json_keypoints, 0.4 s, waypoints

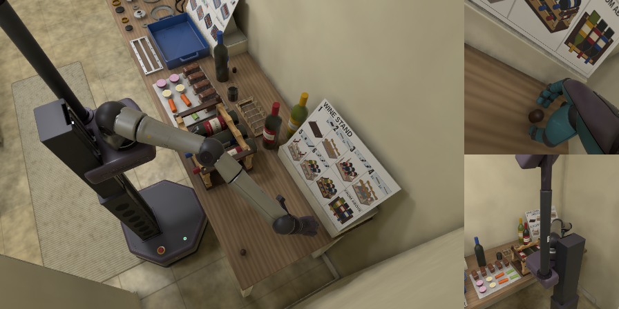R 553 -545 25, 0 0 -100, 98 -21 0, 41, tips 15 19 124, 23 75 125, 7 75 125, -10 40 67, -21 39 60. Base. Camera 165 -731 1255, 20 44 -87, 89 -45 -2
{"arm": {"points": [552.9, -544.8, 145.1, 523.3, -538.1, 25.0, 583.2, -551.2, 25.2], "thumb": [14.7, 18.9, 124.3], "index": [23.3, 75.1, 125.4], "middle": [6.6, 75.2, 124.9], "ring": [-9.6, 39.9, 66.5], "little": [-21.5, 39.5, 59.7]}, "base": [0.0, 0.0, 0.000]}

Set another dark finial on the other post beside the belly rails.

{"arm": {"points": [553.7, -545.7, 142.6, 523.5, -539.1, 22.8, 583.1, -551.4, 22.5], "thumb": [14.8, 18.7, 124.3], "middle": [6.6, 75.2, 124.8], "ring": [-9.7, 39.8, 66.5], "little": [-21.3, 39.5, 59.8]}, "base": [0.1, -0.4, 0.000]}
